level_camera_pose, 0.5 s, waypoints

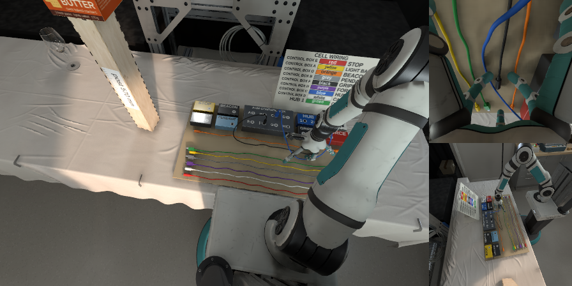R 429 834 395, 7 100 -1, 89 -6 45, 156, tips 0 -118 127, 110 -36 130, 13 18 147, -69 95 129, -21 -7 147. Base. Camera 870, 0 88 47, 100 0 0
R607709349507600499589494545156t500500500i500500500m500500500r500500500l500500500 B500500500

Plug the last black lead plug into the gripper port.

R611710347507600499589494544156i502500499m500500501r501500500l499501500
